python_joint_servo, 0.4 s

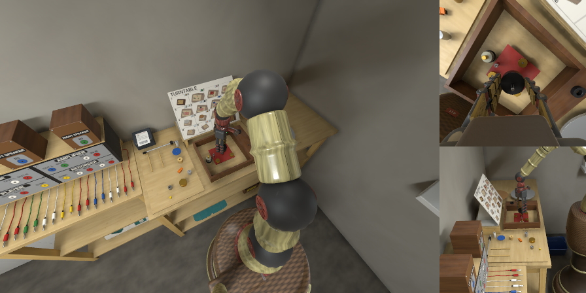R joints 10 13 34 93 0 40 -53, 569 -89 116, 0 0 -100, 68 -73 0, 56. Torso joints 277. Base. Camera 46 160 899, 54 -24 -80, -41 -91 0
arm.servo_j([0.167, 0.233, 0.592, 1.621, 0.005, 0.694, -0.917])
arm.gripper.move(0.056)
torso.move(0.277)
base.move(0.000, 0.000, 0.000)

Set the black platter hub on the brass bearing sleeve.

arm.servo_j([0.168, 0.239, 0.597, 1.620, 0.005, 0.682, -0.919])
arm.gripper.move(0.046)
